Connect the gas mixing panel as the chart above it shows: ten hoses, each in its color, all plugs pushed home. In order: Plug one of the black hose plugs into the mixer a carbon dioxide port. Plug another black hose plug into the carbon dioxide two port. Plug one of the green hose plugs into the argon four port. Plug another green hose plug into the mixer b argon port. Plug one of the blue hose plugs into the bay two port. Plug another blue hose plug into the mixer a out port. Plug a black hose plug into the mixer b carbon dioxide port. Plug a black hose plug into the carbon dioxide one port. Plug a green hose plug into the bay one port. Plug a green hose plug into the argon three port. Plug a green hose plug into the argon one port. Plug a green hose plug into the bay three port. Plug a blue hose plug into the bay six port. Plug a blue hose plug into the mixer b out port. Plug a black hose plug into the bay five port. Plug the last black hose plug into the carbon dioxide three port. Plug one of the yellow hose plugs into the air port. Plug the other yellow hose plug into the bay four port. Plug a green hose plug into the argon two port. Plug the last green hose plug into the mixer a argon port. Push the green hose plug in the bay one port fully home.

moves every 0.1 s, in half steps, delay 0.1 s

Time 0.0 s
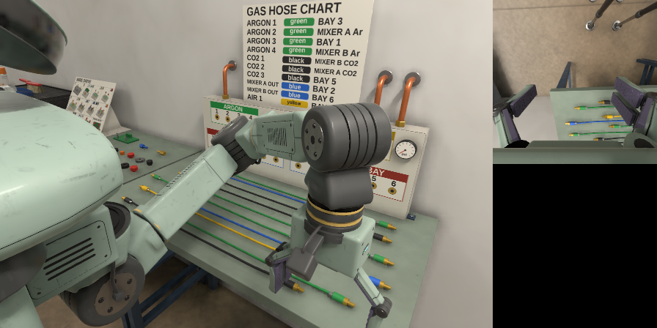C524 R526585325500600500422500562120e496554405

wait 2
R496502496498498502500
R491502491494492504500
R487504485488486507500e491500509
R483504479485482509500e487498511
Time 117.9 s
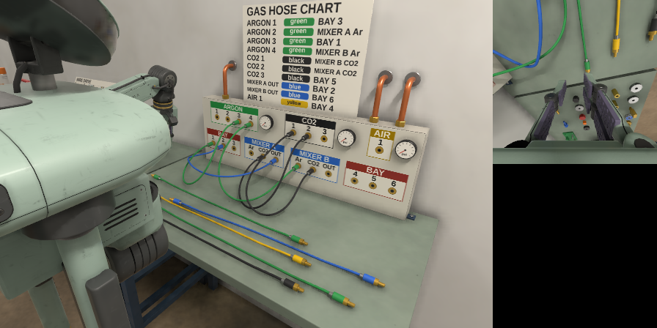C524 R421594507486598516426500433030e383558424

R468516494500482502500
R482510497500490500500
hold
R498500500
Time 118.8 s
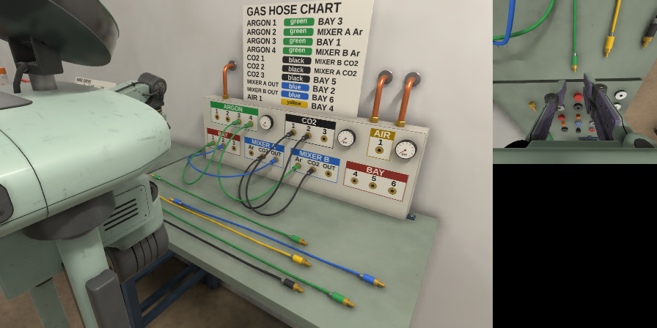C524 R413600506483597514438500421030e380559421

R513578491498500502500e488528499
R510574493e490530503
R506566496500500500500e490530503
R504546498
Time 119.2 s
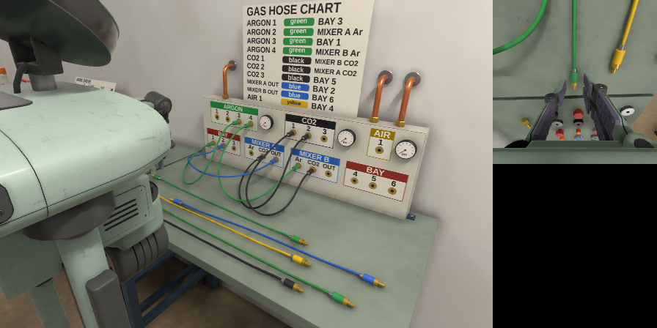C524 R415613504482597513438499421030e377565421

R502526498
R500512500
hold
R500502500500500500470
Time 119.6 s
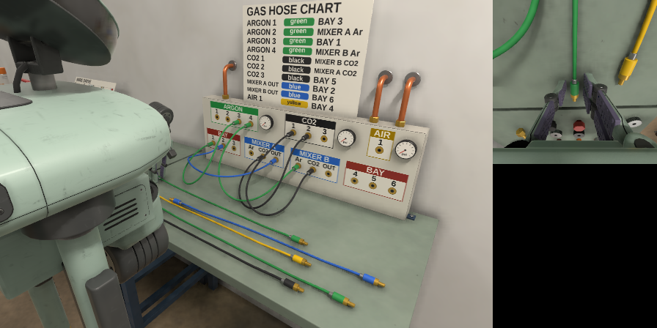C524 R416622504482597514438500421030e376569421

hold
hold
R500502502
hold
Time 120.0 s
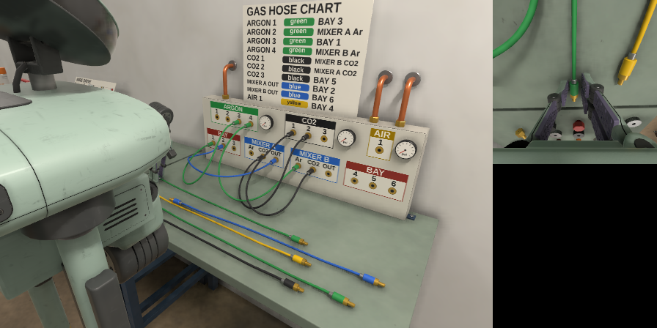C524 R416622504482597513438499421019e376569421

hold
hold
hold
hold
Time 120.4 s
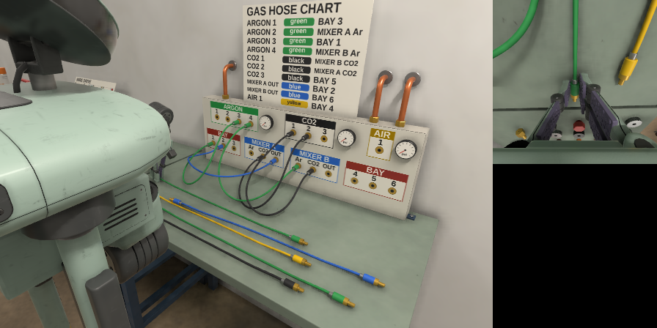C524 R416622504482597513438499421015e376569421

hold
R502468502500508500500
R508432503498518500500
R527404510496536504500e527454512
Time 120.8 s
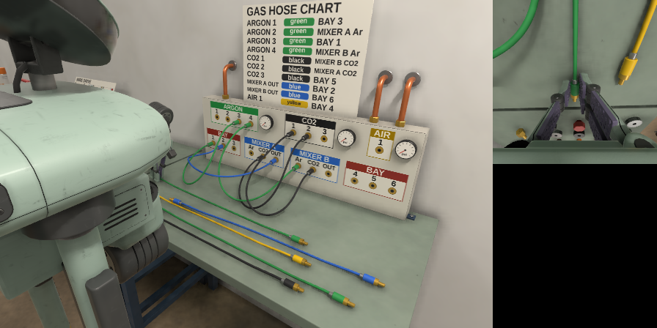C524 R416620504482597514437499422015e376568421

R547404519494552506500e542452525
R562410526493562511500e552456533
R564420526493564511500e555466536
R564428526495564512500e552470533
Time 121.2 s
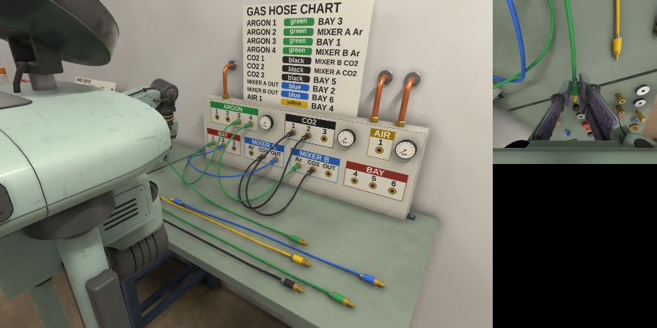C524 R423603507484597515418495442015e384560425

R566434526497566512500e552472531
R566438526497566512500e552474527
R566440528499566512500e554476527
R566440532501566512500e556478524
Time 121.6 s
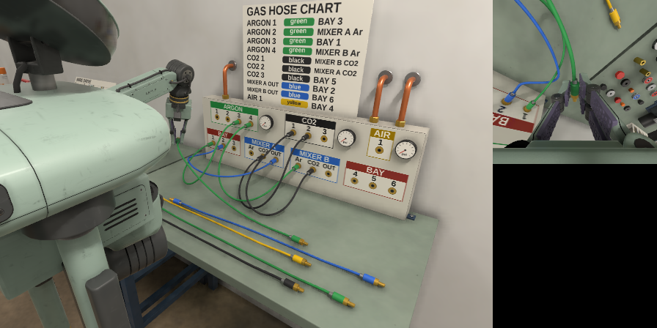C524 R438587513483597520402485491015e395554432

R571444537503566512500e560480526
R571452547505564510500e562486528
R572464557505560508500e570494533
R558484556502546506500e564502530
